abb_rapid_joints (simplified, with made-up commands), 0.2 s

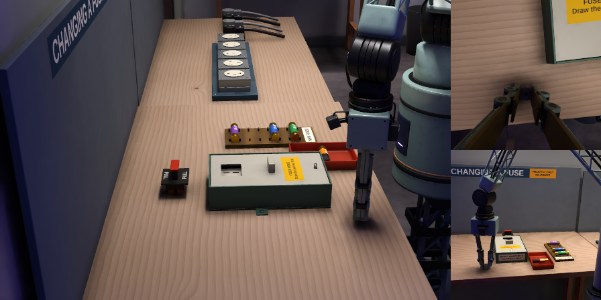R joints -59 39 114 0 27 -107, 395 600 35, 0 0 -100, -25 -97 0, 24. Torso joints 227. Camera 703 1812 756, -1 -90 -43, -100 2 -2
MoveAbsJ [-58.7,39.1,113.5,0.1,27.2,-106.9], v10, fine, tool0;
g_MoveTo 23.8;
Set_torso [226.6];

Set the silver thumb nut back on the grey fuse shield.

MoveAbsJ [-58.4,36.4,113.2,0.1,30.2,-112.0], v200, fine, tool0;
g_MoveTo 0.0;
